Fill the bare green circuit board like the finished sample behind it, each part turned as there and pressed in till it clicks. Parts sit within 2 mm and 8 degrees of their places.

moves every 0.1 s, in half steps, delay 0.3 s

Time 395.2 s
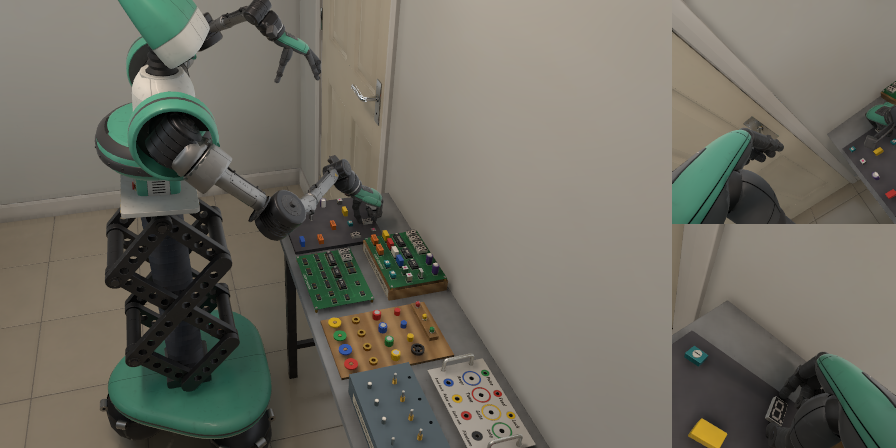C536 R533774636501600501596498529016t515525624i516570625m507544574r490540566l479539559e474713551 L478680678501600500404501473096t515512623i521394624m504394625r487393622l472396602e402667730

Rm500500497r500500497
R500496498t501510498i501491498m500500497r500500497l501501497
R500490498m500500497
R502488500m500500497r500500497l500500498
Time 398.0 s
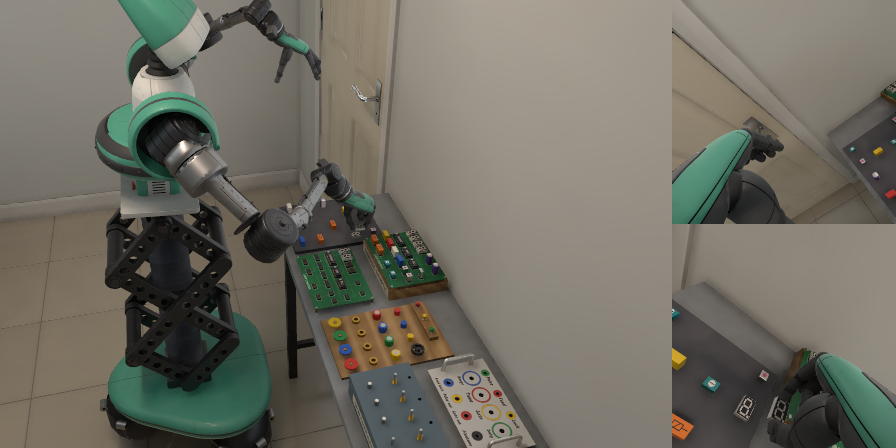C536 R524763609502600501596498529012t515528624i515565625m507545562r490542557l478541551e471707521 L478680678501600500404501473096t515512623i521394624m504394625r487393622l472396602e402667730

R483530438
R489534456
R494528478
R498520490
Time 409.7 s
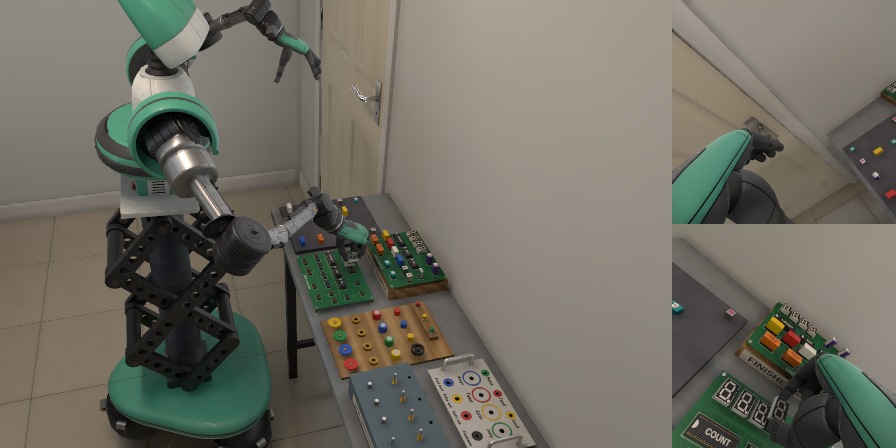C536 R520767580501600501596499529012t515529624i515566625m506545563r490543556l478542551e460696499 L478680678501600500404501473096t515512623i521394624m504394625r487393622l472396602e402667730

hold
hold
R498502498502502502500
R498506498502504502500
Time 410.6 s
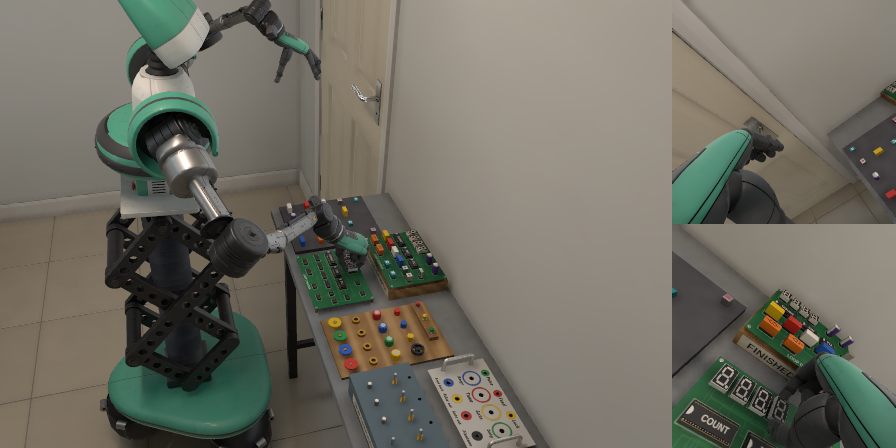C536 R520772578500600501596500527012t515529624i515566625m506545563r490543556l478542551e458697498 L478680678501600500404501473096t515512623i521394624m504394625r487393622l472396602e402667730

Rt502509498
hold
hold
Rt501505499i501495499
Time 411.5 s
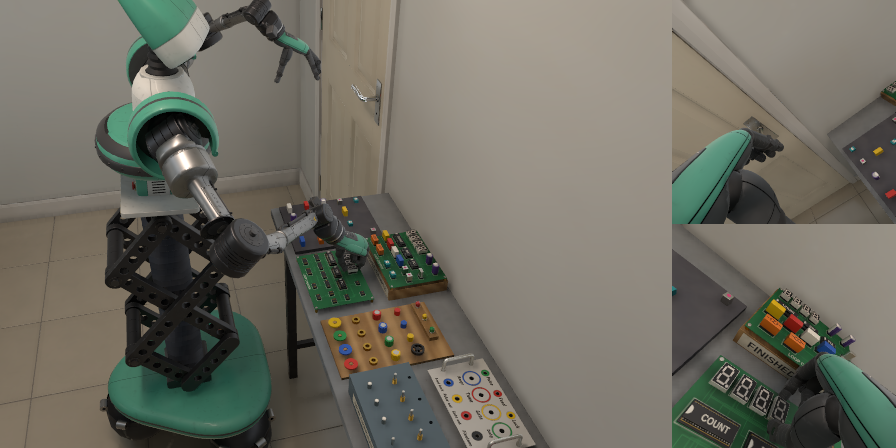C536 R520773578500600501596500527013t515528624i516566625m506545563r490543556l478542551e458697499 L478680678501600500404501473096t515512623i521394624m504394625r487393622l472396602e402667730

Rt500497500m500499502r500499501l500499501
Rt500497500m500499505r500499502
R500494500502500500500i500501500m500498507r500498506l501498505
R500482500504498498500m500499507r500499504l501499504
R502476498506498496500m500500506r500498507l501498504
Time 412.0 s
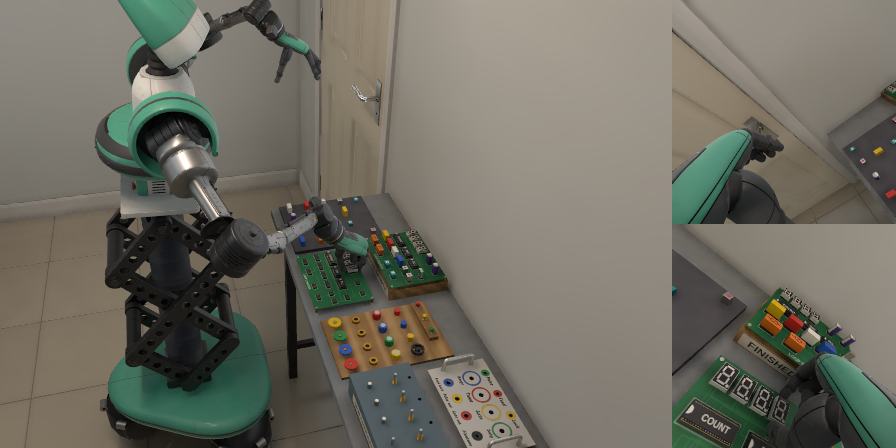C536 R520773578500600501596500527017t515525624i515569625m506545563r490543556l478542551e458697499 L478680678501600500404501473096t515512623i521394624m504394625r487393622l472396602e402667730

R504478498508498496500m500500502l501498503
R514486502508498498500m500500502r500499504l501499503
R528494506506498498500m500500502r500500502
R534498509
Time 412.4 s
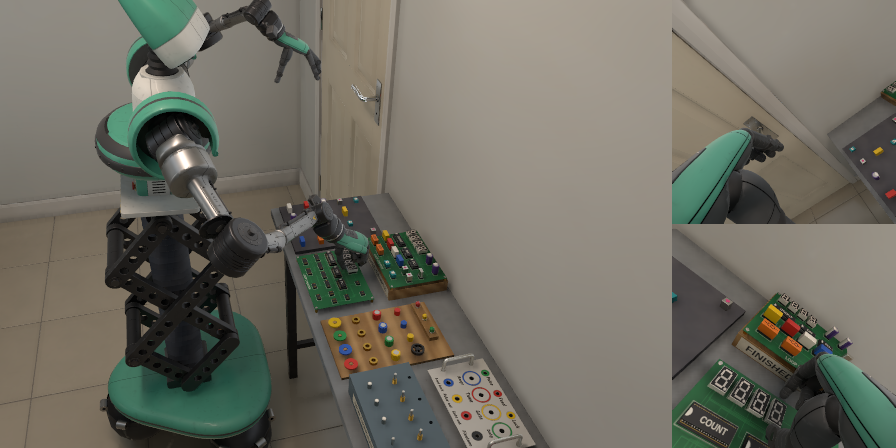C536 R520770578501600504596498528019t515523624i515571625m507543572r490541561l479539556e458695497 L478680678501600500404501473096t515512623i521394624m504394625r487393622l472396602e402667730

R526502506l500501501
R516502504
hold
hold
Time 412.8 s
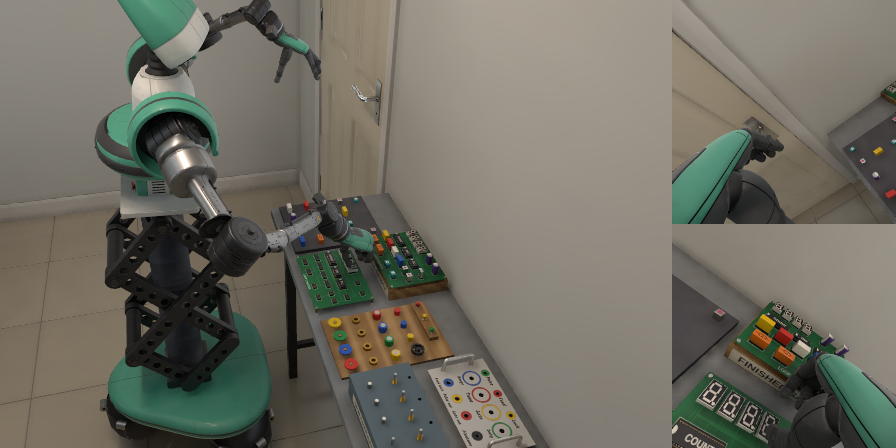C536 R524769579502600508596496529019t515523624i515571625m507543574r490540566l479538558e458695498 L478680678501600500404501473096t515512623i521394624m504394625r487393622l472396602e402667730

hold
R498502500
R498504498
R498512498
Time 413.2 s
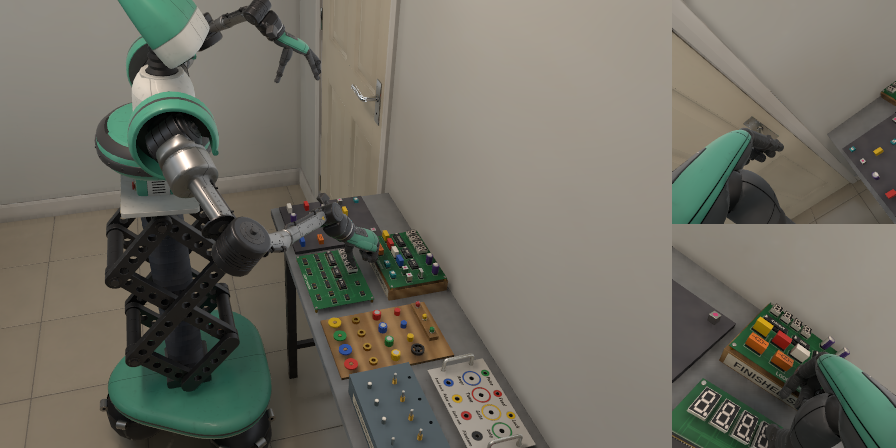C536 R527769580502600508596496529019t515523624i515571625m507543574r490540566l479539559e459696499 L478680678501600500404501473096t515512623i521394624m504394625r487393622l472396602e402667730

R498520498
R498522498
R496528496
R498530496500500500500t501499501
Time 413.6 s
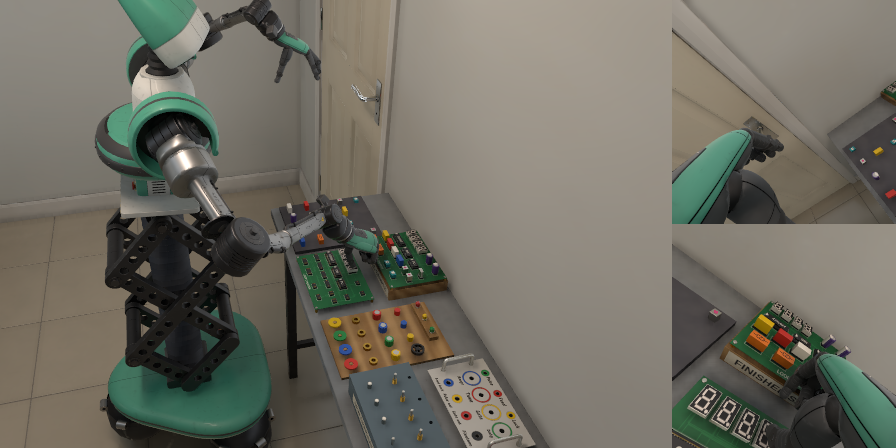C536 R526770579503600508596495529019t514523624i515571625m507543574r490540566l479539559e459696499 L478680678501600500404501473096t515512623i521394624m504394625r487393622l472396602e402667730

R498532496
Rt502499501
hold
Rt502498502
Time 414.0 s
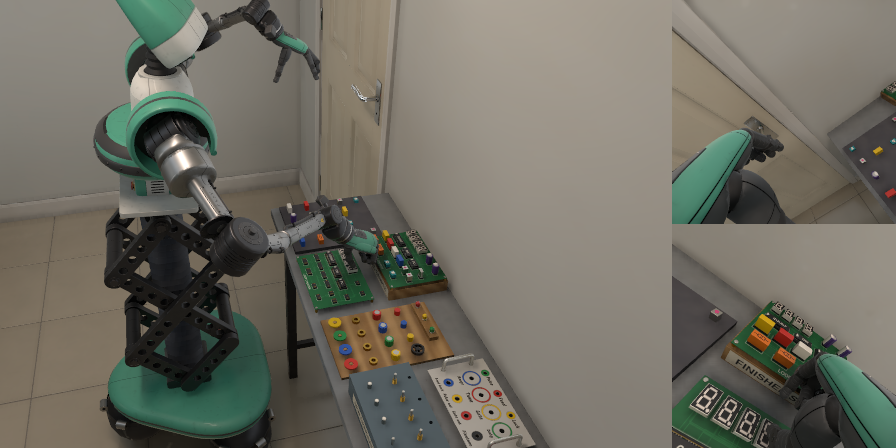C536 R526770579502600508596495529018t514523623i515571625m507543574r490540566l479539559e459697499 L477680678501600500404501473096t515512623i521394624m504394625r487393622l472396602e402667730

R498532496
hold
R498524498
R500508500t503497501
R502494504
R502484508t503496501
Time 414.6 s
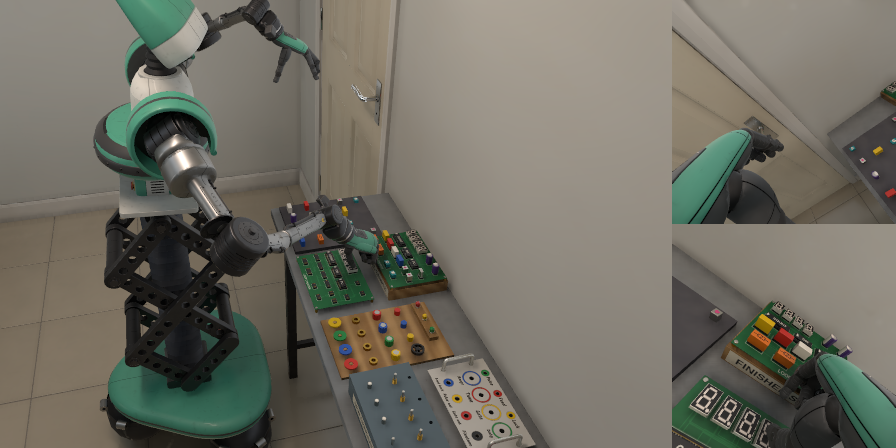C536 R526770579502600508596496529018t514524624i515571625m507543574r490540566l479539559e459697499 L477680678501600500404501473096t515512623i521394624m504394625r487393622l472396602e402667730

R500472520t501498500
R497464534t499501500e516498512
R497466556498500498500t498507499i500497500
R499472576
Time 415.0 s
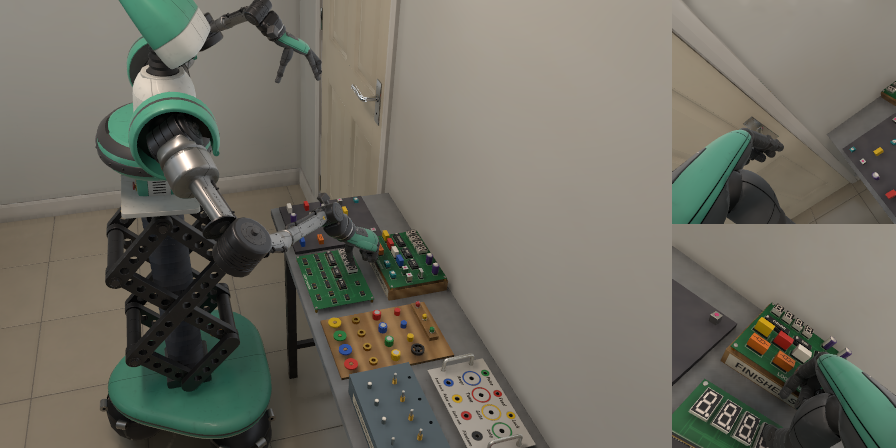C536 R527768580502600508596496529021t517521625i515571625m507543574r490540566l479539559e459697499 L478680678501600500404501473096t515512623i521394624m504394625r487393622l472396602e402667730

R499480596498500498500i500497500
R498488604t500501500i499500500
R496496608t500505499i500496499m500500499r500500499e539538585
R496498610498500498500t500501500i500499500m499500500r500500501e537532593
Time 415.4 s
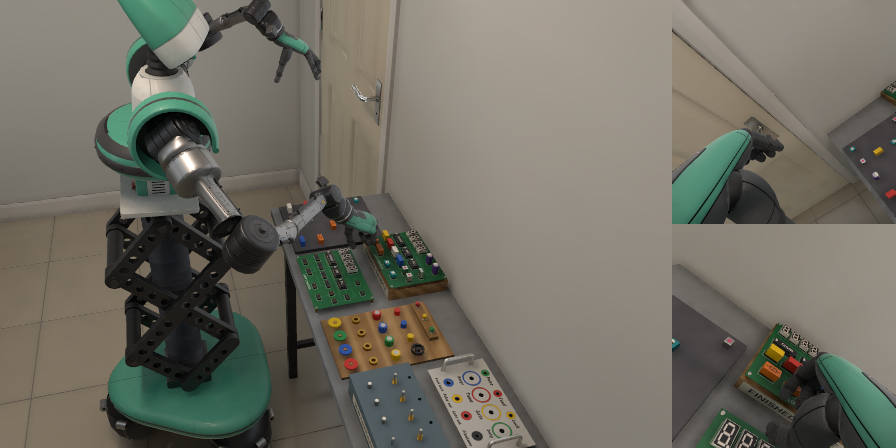C536 R526762593503600507596495529014t515526624i515568625m507543574r490540566l479539559e464699504 L478680678501600500404501473096t515512623i521394624m504394625r487393622l472396602e402667730

R496498610t500501500r500500501e531528596
R496498610498502498500t500504499i500496499m500500499r500500499l500500499e524524600
R496502608t500499500i500501500m500501500r499500500l500500501
R496504608498500498500t500503499i500497499r500500499l500500499
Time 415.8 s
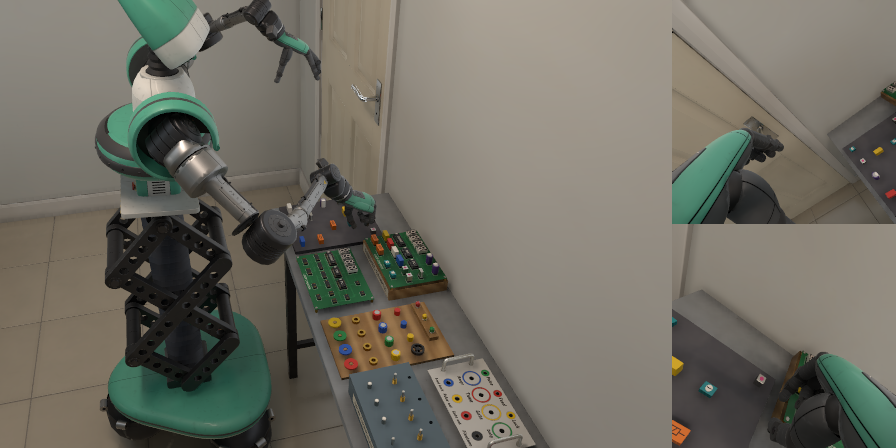C536 R526761614504600506596495529010t515529624i515567625m506543574r490540566l479539559e471707521 L478680678501600500404501473096t515512623i521394624m504394625r487393622l472396602e402668730

R496506608t500497501i500502501r500500501l500500501
R496510608498500498500t500501500i500499500
R496514604t500505499i500496499m500500498r500500498l500500499e498496606
R497518594498502498500t501510497i501490497m500500497r500500497l501500497e492492600
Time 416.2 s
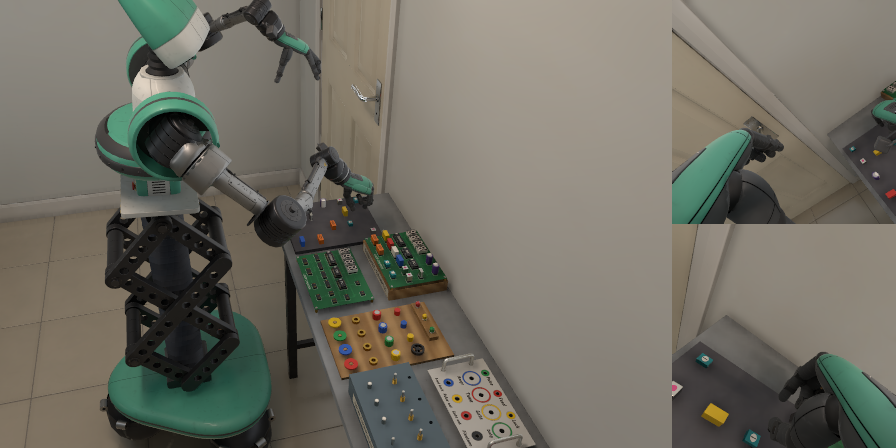C536 R525762636505600504596494528009t515531624i516565624m506544574r490540566l479539559e475711542 L478680678501600500404501473096t515512623i521394624m504394625r487393622l472396602e402667730

R499522578t500497501i500501501m500500501r500500501l501500500e489492586
R497526562500500498500i499504502m500500502r500500502e483494570
R499524540l500500502
R500520522500500498500m500500501
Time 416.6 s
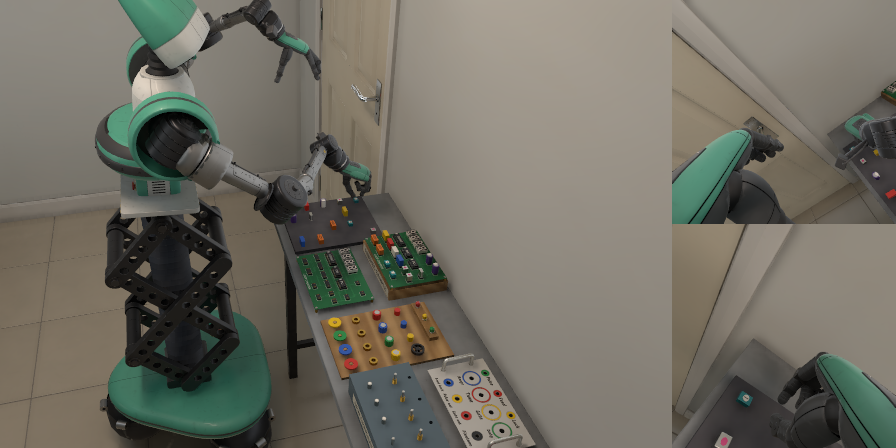C536 R525765657505600502596495528001t516536622i516560623m506544571r490540564l479539558e475711564 L478680678501600500404501473096t515512623i521394624m504394625r487393622l472396602e402667730

R500516506
R500506502
hold
hold
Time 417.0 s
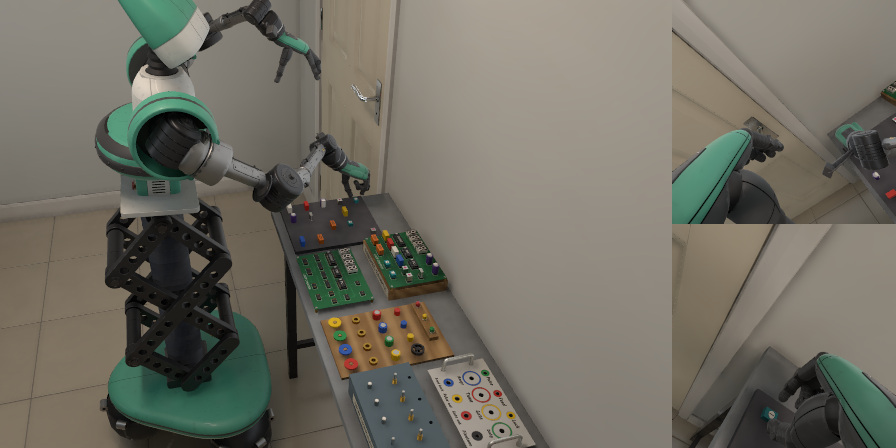C536 R524770664506600502596494528011t515528625i515566626m506544574r490540566l479539559e472710575 L478680678501600500404501473096t515512623i521394624m504394625r487393622l472396602e402667730

hold
R500510498
R500522496500502500500t500504500i500496500
R500522496t500507500i501494500
R500514498
Rt500506500i501494500
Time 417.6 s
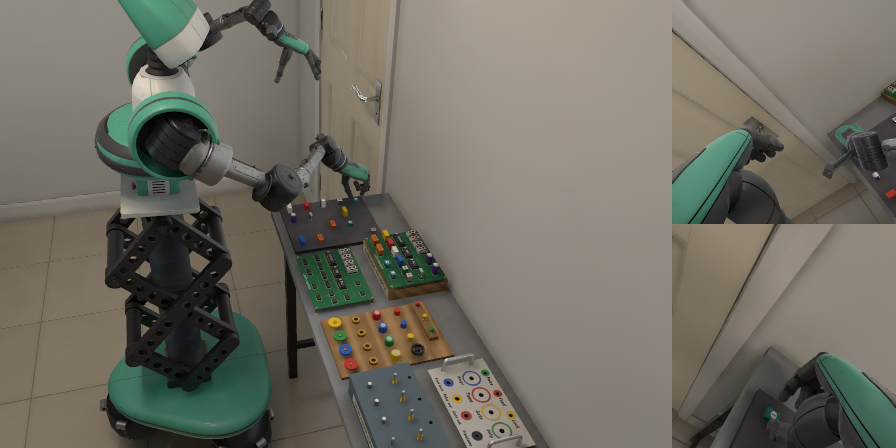C536 R525771664506600502596493528011t515528625i515566626m506544574r490540566l479539559e471710576 L478680678501600500404501473096t515512623i521394624m504394625r487393622l472396602e402667730

R498502500t500506500i500494500
Rt500502499i500498499
Rt500506498i500494498m500500499r500500499l500500499
R500502500t501510496i502490496m500500497r500500497l500500497
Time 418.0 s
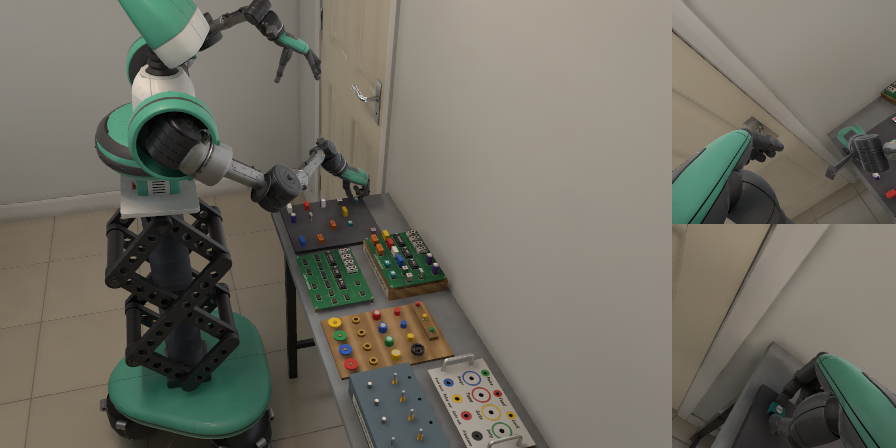C536 R525774664506600502596494527003t515534625i516560626m506544574r490540566l479539559e471711576 L478680678501600500404501473096t515512623i521394624m504394625r487393622l472396602e402667730

Rt501513496i502488496l501500497
Rm500500497r500500497
R500496500m500500497r500500497l501501498
R500486500i502488496m500500497l501500498
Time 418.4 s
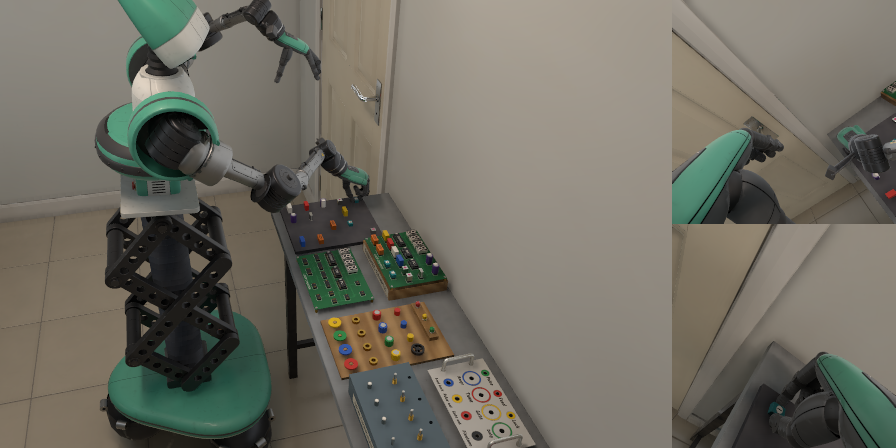C536 R524774664506600502596494527001t515535625i516559626m506544573r490540565l479539558e470711576 L478680678501600500404501473096t515512623i521394624m504394625r487393622l472396602e402667730

R498476494m500500497r500500497l500500498
R496468482m500500497r500500497l500500498
R491470462
R483472444m500500497r500501497l500501498
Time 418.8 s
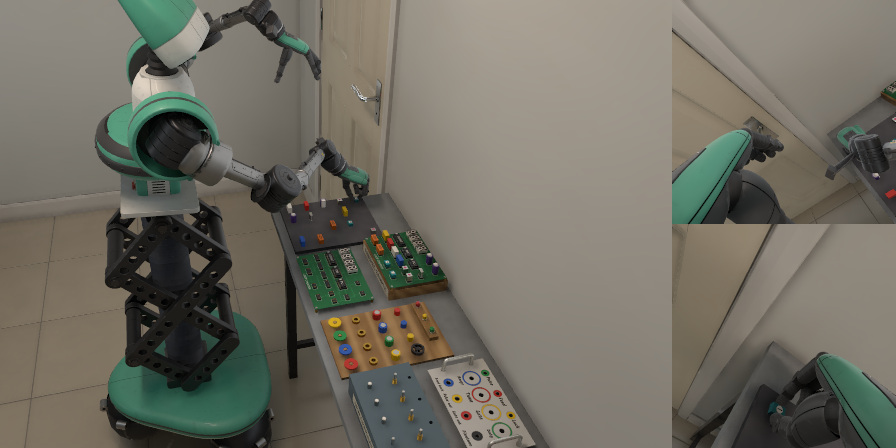C536 R524773664506600502596494527001t515536625i516559626m506544569r490540562l479540555e471711576 L478680678501600500404501473096t515512623i521394624m504394625r487393622l472396602e402667730

R477478422e513510410
R473480406m500500497l500501498e512508394
R470486396e504506386
R468492391t502513496m500501498r499501499l500501499e494504386
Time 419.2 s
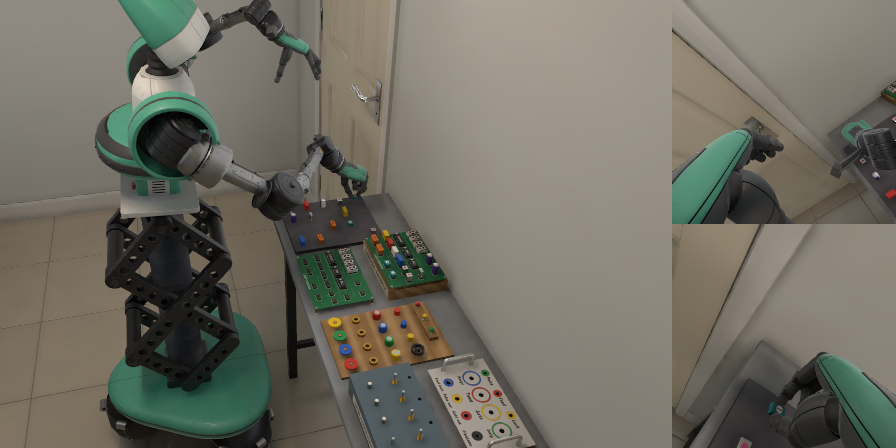C536 R522767657506600502596493527001t515535625i516558626m506544566r490540559l479540553e473712567 L478680678501600500404501473096t515512623i521394624m504394625r487393622l472396602e402667730

R470494390e486496388
R470498390e480490390
R470500392r500502499e474484392
R468502391e470476394
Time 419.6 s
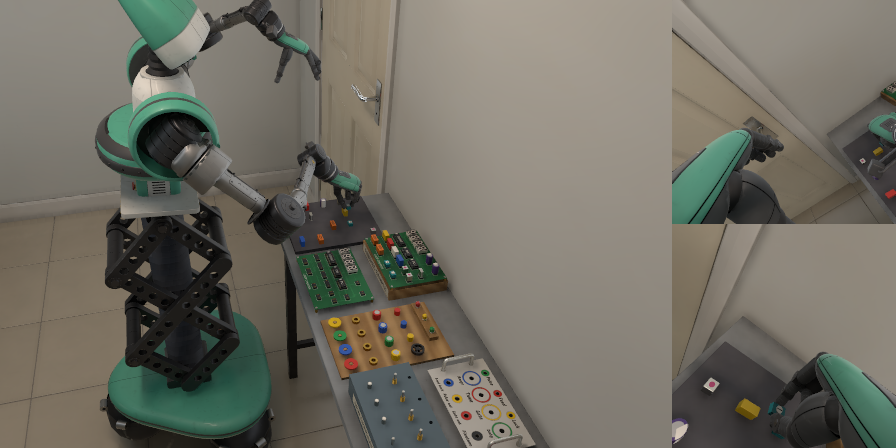C536 R517764637507600503596493527001t515536625i516558626m506544563r490541557l478541551e474713545 L478680678501600500404501473096t515512623i521394624m504394625r487393622l472396602e402668730

R468502391e466468395
R468502390e462458397
R470500392
R470502392
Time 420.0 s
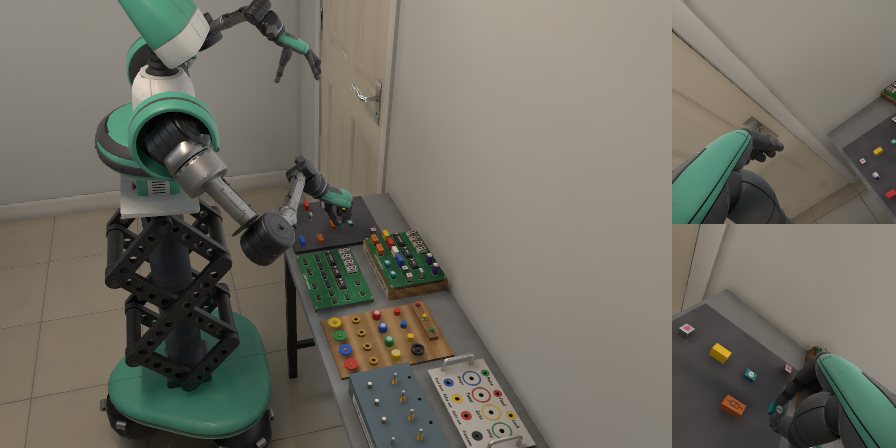C536 R510764615507600503596493527001t515536625i516558626m506545563r490543556l478542551e469710523 L478680678501600500404501473096t515512623i521394624m504394625r487393622l472396602e402667730

R470504392
R468508391
R470510396
R471514404
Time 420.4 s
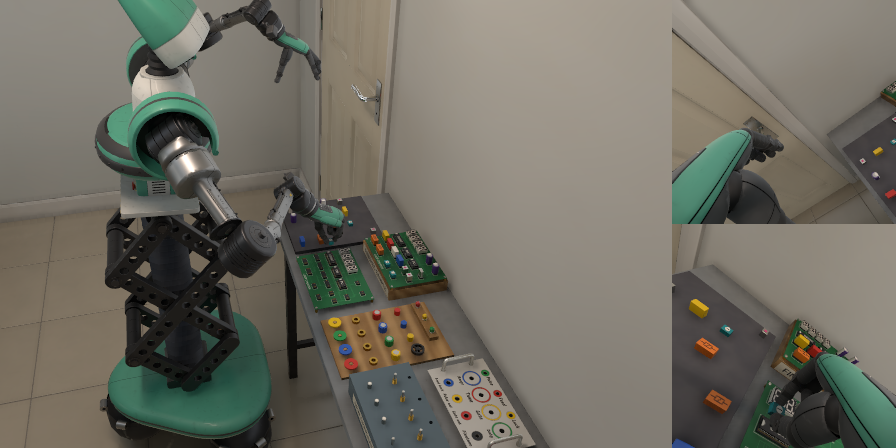C536 R504764593506600502596493527001t515536625i516558626m506545563r490543556l478542551e460701503 L478680678501600500404501473096t515512623i521394624m504394625r487393622l472396602e402667730

R477516418
R481518434
R487518456
R492518474
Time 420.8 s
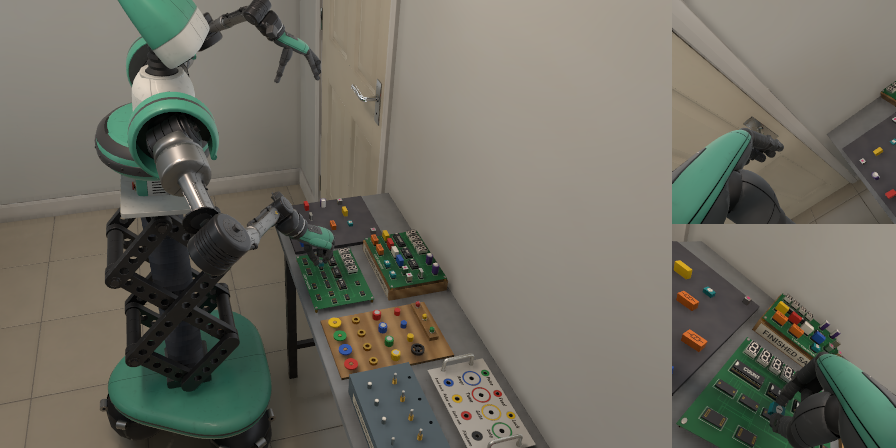C536 R498766572506600502596493527001t515536625i516558626m506545563r490543556l478542551e449686488 L478680678501600500404501473096t515512623i521394624m504394625r487393622l472396602e402667730

R498514488
hold
hold
hold
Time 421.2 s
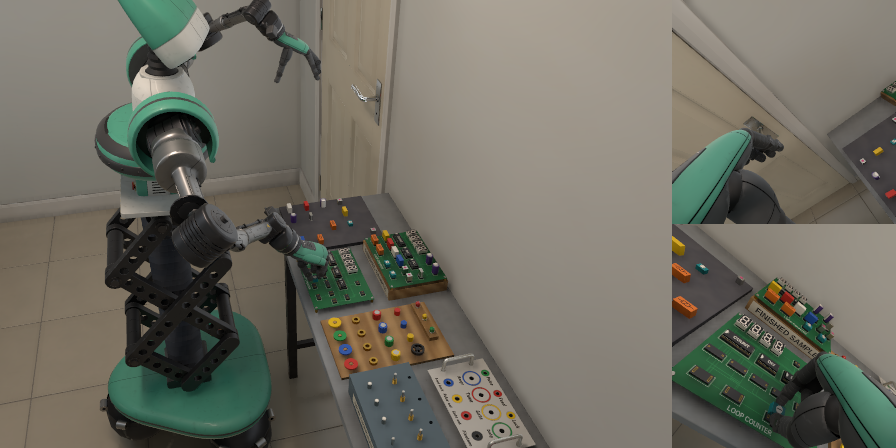C536 R495769562506600502596494527001t515536625i516558626m506545563r490543556l478542551e445679485 L478680678501600500404501473096t515512623i521394624m504394625r487393622l472396602e402667730

R500500498500504498500
R500502496502508498500
R500504498
R500506500
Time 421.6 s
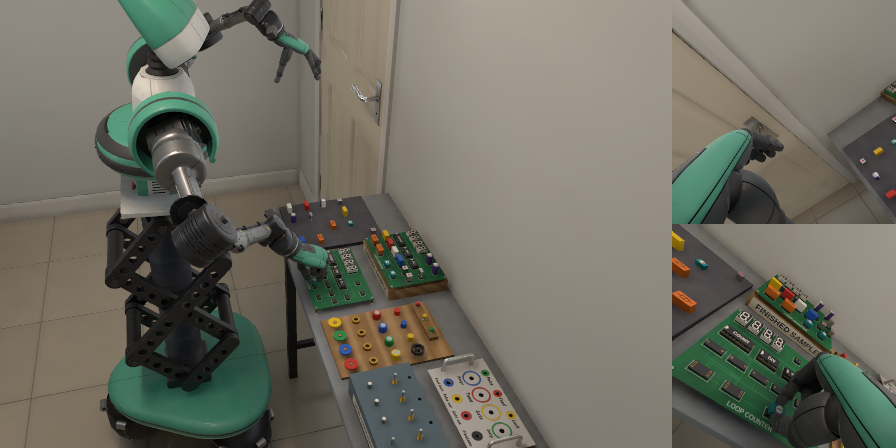C536 R495770562506600502596494527001t515536625i516558626m506545563r490543556l478542551e445679485 L478680678501600500404501473096t515512623i521394624m504394625r487393622l472396602e402667730

R500506500
R500506500
hold
hold
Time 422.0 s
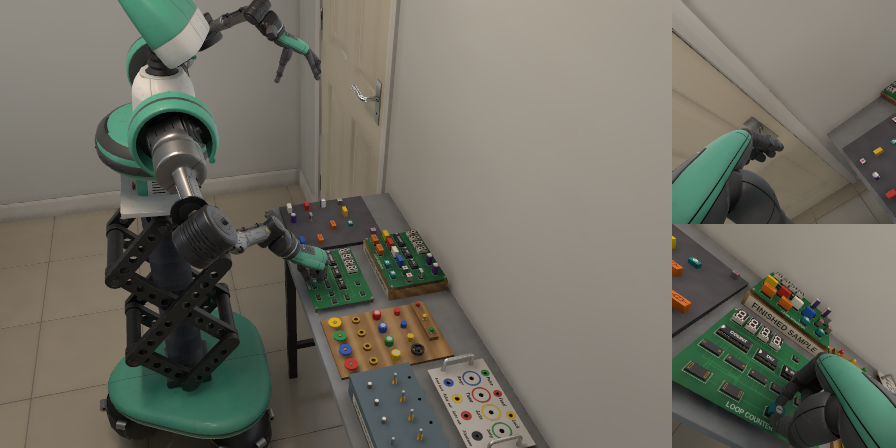C536 R495771561507600503597493524001t515536625i516558626m506545563r490543556l478542551e445679485 L478680678501600500404501473096t515512623i521394624m504394625r487393622l472396602e402667730

hold
R500500500
R500498500t502509497i501492497
Rt501503499i500497499
Rt500499500i500501500
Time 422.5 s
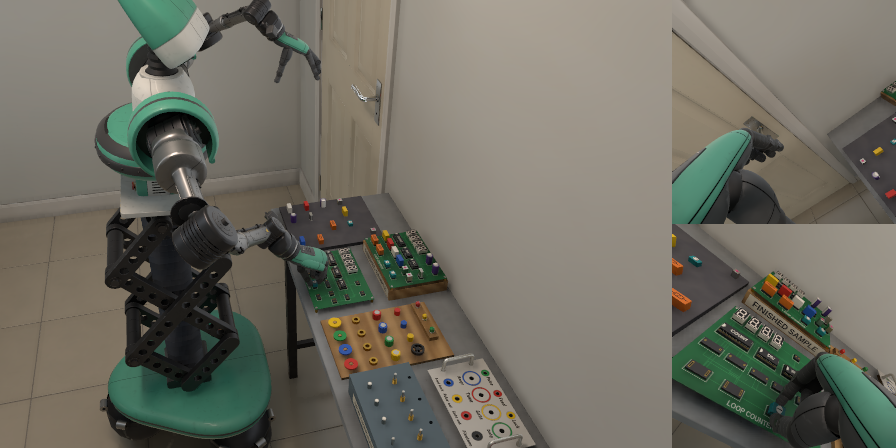C536 R495772561507600503597493524001t515536625i516558625m506545563r490543556l478542551e445680485 L478680678501600500404501473096t515512623i521394624m504394625r487393622l472396602e402667730

Rt500499500i500501500
Rt500498500i500502500
Rt500498500i500502500
Rt500494500i500505500m500500502r500499501l500499501
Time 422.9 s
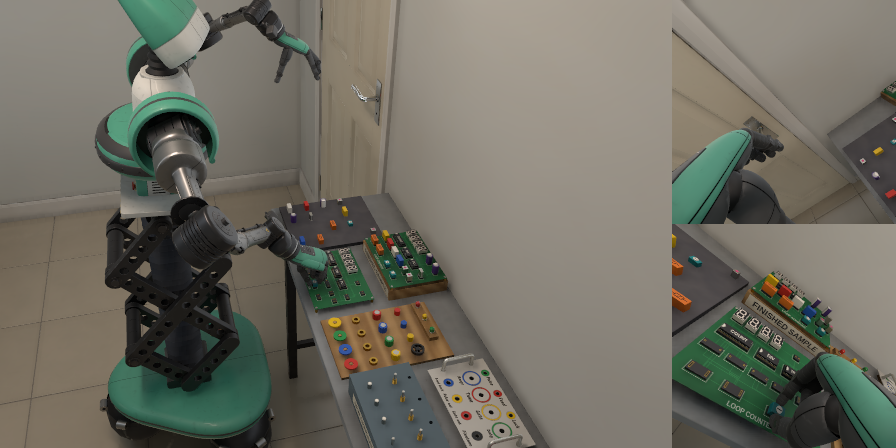C536 R495772561507600503597493524003t515534625i516560626m506545563r490543556l478542551e445680485 L478680678501600500404501473096t515512623i521394624m504394625r487393622l472396602e402667730

Rt500496500i499504500m500501504r500499502
Rm500500505r500498506l501498505
Rm500498508r500499504l501499504
R500498500m500498506r500497504l501498504
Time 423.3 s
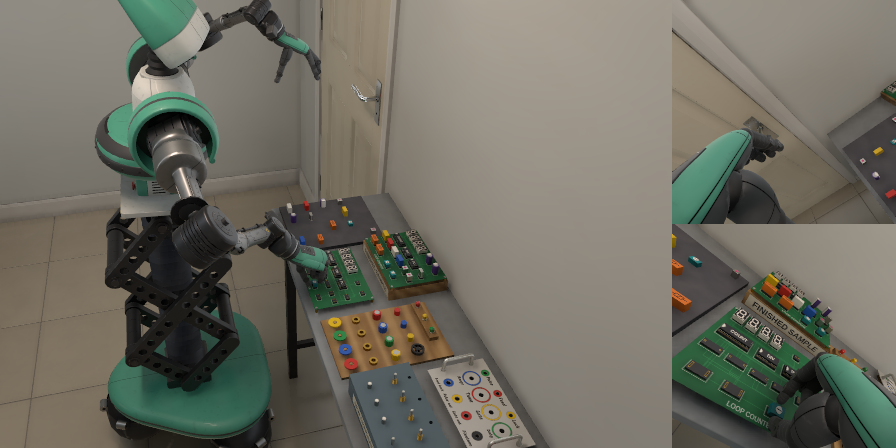C536 R495772561507600503597493524009t515530625i516563626m506545564r490542556l478541551e445680485 L478680678501600500404501473096t515512623i521394624m504394625r487393622l472396602e402667730

R500488500502498502500m500500503r500498503l500500504
R502478500504494502500m500500502r500499503l500500504
R504476500506492504500m500500502r500500502
R508484500506494504500r500500502
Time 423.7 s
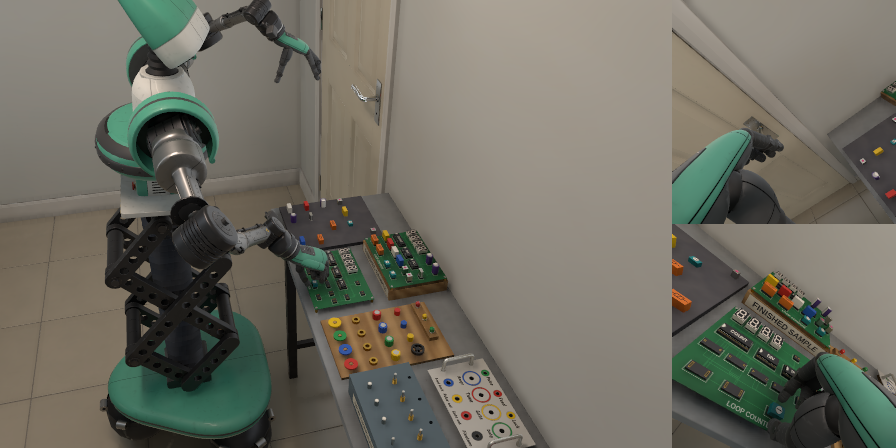C536 R495772561507600503597493524010t515529625i515565626m507543572r490540562l479539556e445680485 L478680678501600500404501473096t515512623i521394624m504394625r487393622l472396602e402667730

R516490502504496504500r500500502
R524496506504496502500m500500501r500501501
R524500508r500501501
R516502506
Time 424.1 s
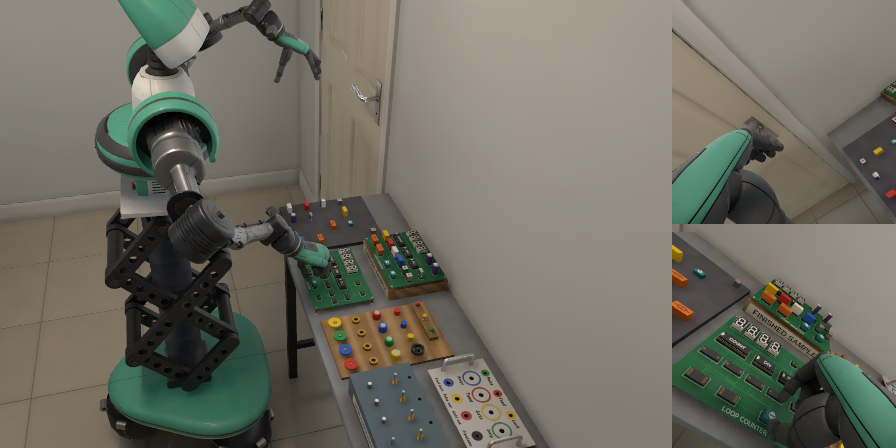C536 R496768561504600507596494528010t515529625i515565626m507543573r490539565l478539559e444676484 L478680678501600500404501473096t515512623i521394624m504394625r487393622l472396602e402667730

R508502502
hold
hold
hold
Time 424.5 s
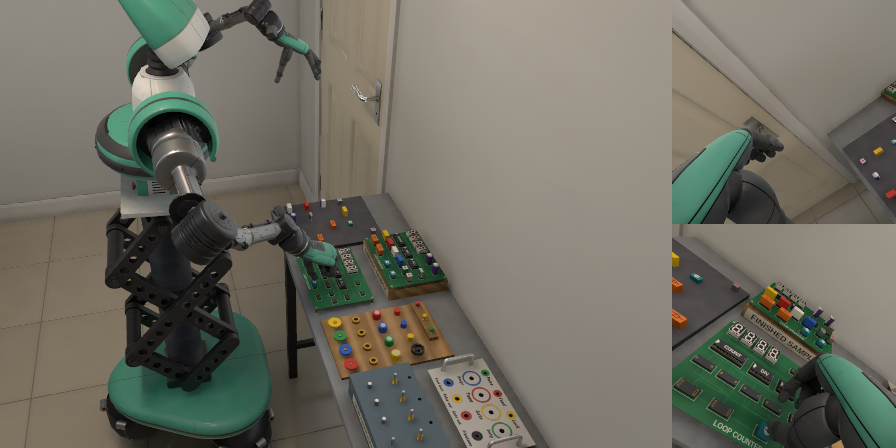C536 R500768563503600508596495529010t515529625i515565626m507543574r490540566l479539560e445677484 L478680678501600500404501473096t515512623i521394624m504394625r487393622l472396602e402667730

R498504500
R496508500
R496514500
R496520498
R498522498
